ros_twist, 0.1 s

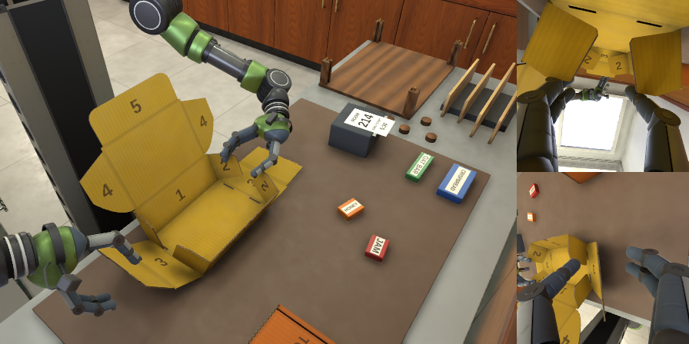R 572 -182 152, 24 53 -81, 17 -85 -50, 60, tips 0 -39 146, 12 39 147, -12 38 146. L 453 184 107, 18 -95 -25, 97 21 -9, 68, tips 0 39 150, 12 -46 151, -12 -46 151. Base. Camera 995 -258 733, -54 49 -68, 67 74 0

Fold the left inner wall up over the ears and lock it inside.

right_twist: {linear: {x: 0.016, y: -0.057, z: -0.092}, angular: {x: 0.15, y: 0.04, z: 0.05}}
right_gripper: {position: 0.061}
right_thumb: {thumb_x: 0.000, thumb_y: 0.000, thumb_z: 0.000}
right_index: {index_x: 0.000, index_y: 0.000, index_z: 0.000}
right_middle: {middle_x: 0.000, middle_y: 0.000, middle_z: 0.000}
left_twist: {linear: {x: 0.000, y: -0.003, z: 0.000}, angular: {x: 0.00, y: 0.00, z: 0.00}}
left_gripper: {position: 0.055}
left_thumb: {thumb_x: 0.000, thumb_y: -0.018, thumb_z: -0.018}
left_index: {index_x: 0.000, index_y: 0.022, index_z: -0.013}
left_middle: {middle_x: 0.000, middle_y: 0.026, middle_z: -0.015}
cmd_vel: {linear: {x: 0.000, y: 0.000}, angular: {z: 0.00}}
